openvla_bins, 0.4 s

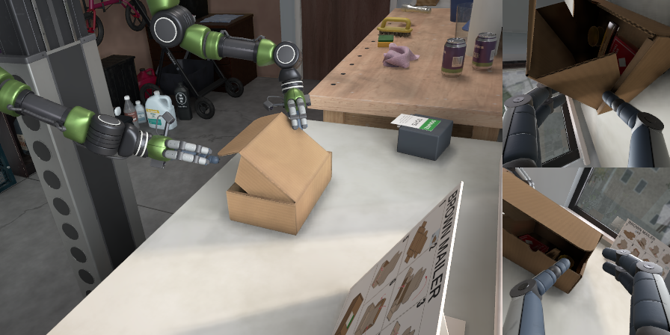R -97 -22 994, 95 19 -25, -23 -11 -97, 47, tips 0 -33 145, 12 32 147, -12 31 146. L 125 -85 1124, 6 79 -62, 16 60 78, 54, tips 0 33 145, 12 -39 147, -12 -38 147. Base. Camera 607, -8 -87 -49

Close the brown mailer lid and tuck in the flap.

117 120 134 110 121 151 96 128 128 128 128 128 128 128 128 128 128 128 128 128 128 128 181 128 131 127 128 128 128 128 128 128 128 128 128
